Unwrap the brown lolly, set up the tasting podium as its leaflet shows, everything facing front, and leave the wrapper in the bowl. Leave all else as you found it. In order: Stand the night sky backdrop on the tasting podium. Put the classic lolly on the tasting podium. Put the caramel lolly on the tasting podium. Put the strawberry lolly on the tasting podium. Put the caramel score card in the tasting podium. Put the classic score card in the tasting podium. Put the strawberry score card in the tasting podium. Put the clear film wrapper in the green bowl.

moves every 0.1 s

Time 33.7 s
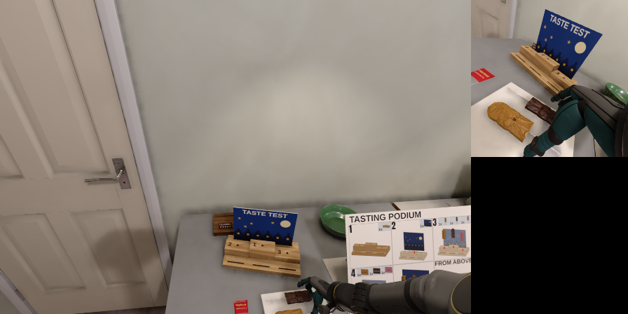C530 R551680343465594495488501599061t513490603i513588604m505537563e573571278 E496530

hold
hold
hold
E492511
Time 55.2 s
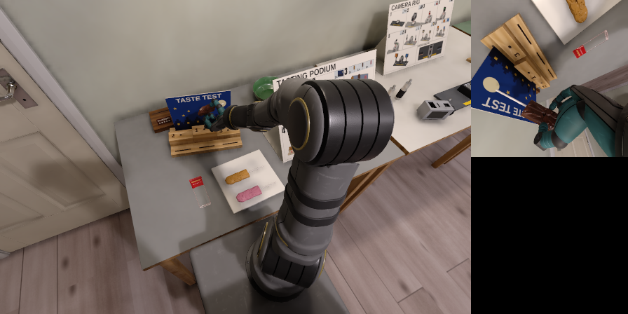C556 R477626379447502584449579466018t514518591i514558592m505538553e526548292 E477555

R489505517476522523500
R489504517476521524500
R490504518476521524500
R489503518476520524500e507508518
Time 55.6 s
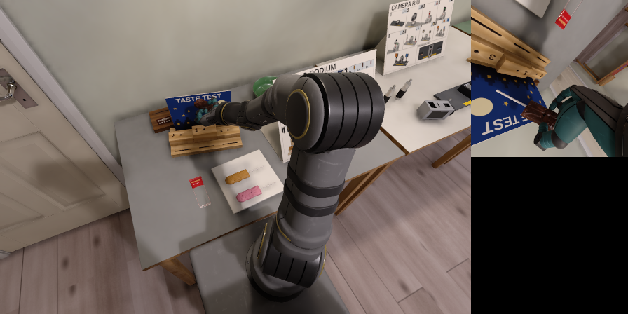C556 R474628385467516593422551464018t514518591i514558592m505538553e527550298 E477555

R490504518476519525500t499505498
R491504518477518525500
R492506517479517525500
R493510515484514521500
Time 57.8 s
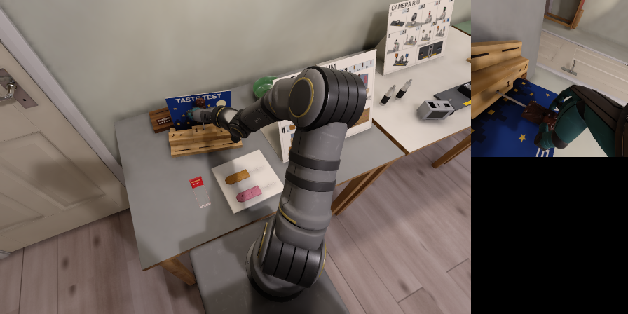C556 R470640393482542589402493483018t513518591i514558592m505538553e532560314 E477555

R500505500
R500505501
R500505500
R500506500
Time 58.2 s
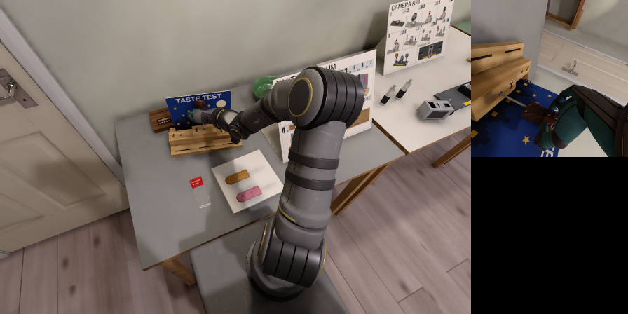C556 R470642393482542589402493483018t513518591i514558592m505538553e532561315 E477555

R500506500
R500507500
R500506500
R500506500
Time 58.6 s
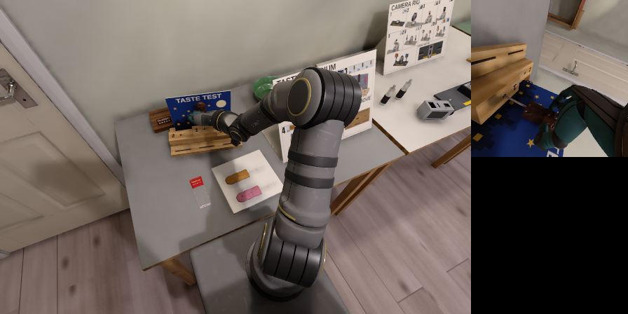C556 R470644392481542589402493483018t513518591i514558592m505538553e533563316 E477555

R500506500
R500506500
R501506500
R501506500
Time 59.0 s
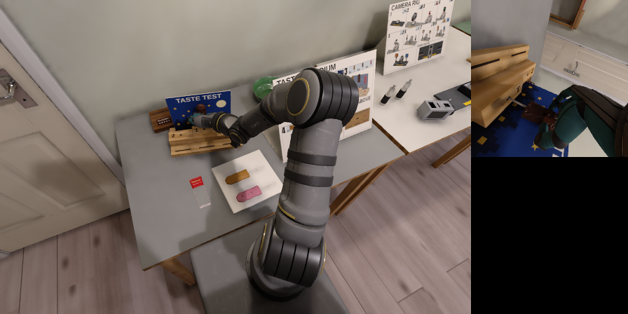C556 R470646392482542589402493483018t513518591i514558592m505538553e533564318 E477555

R501505501
hold
R500499500t500506497i502491496
Ri502490496
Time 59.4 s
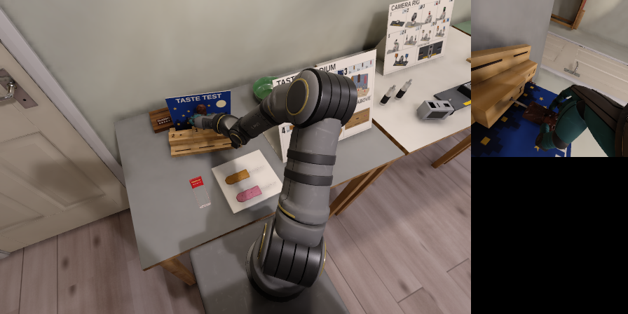C556 R470647393482542589402493483017t512518591i514558592m505538553e533565318 E477555

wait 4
Rt501504498i501494497
Rt500501500i500498500
Rt500499500i500501500
R500500501t500498500i500502500
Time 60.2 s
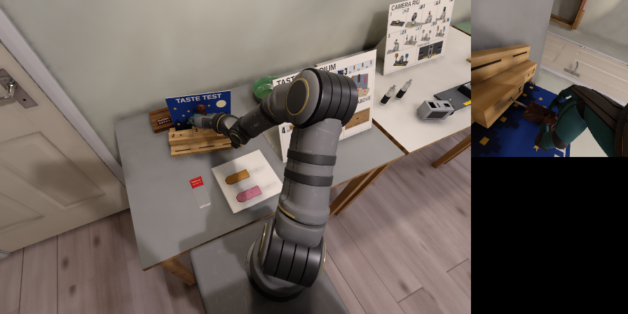C556 R470647392482542589402493483018t512518591i515558592m505538553e533564318 E477555

Rt500497500i500503500
Rt500495500i499507500m500499503
Rt500494499i499508499m500499506
Rt499496499i499506499m500499506
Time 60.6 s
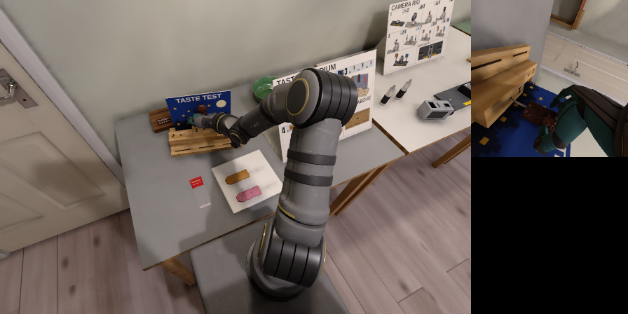C556 R470647393482542589402493483025t512513591i514564592m505537556e533564318 E477555

Rt500498499i499503499m500500505
Rt501499500m500500504
R501498498
R502495493t501500500m500500502
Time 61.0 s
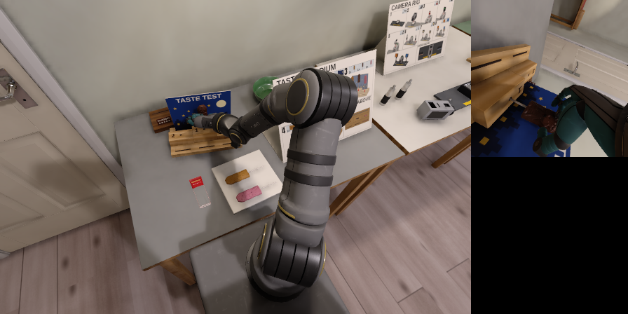C556 R470647392482542589402493483029t513511591i513567591m505536561e533564318 E477555

R503488486
R505477478
R506474473500498499500
R506485476498492495500
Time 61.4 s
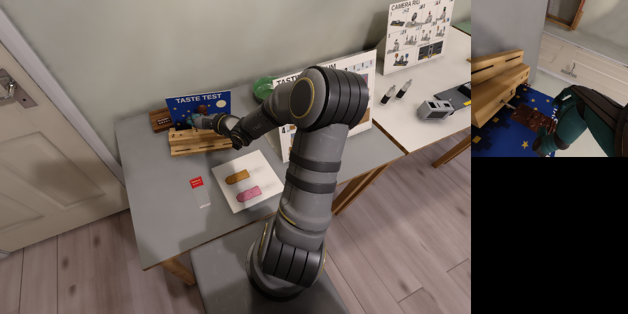C556 R471641386481542589402493483028t513511590i513567591m505536562e532558311 E477555

R507503481496485490500
R511517484493479484500
R515523484491474479500
R519524484489472476500
